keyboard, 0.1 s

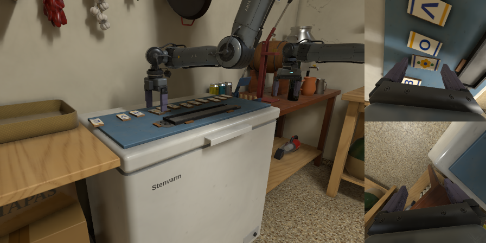R 527 207 1082, 0 100 0, -100 0 2, 94. L -112 230 898, 0 100 0, 73 0 -69, 85. Base. Camera 271, 0 31 95, 100 0 0

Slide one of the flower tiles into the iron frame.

L> f2
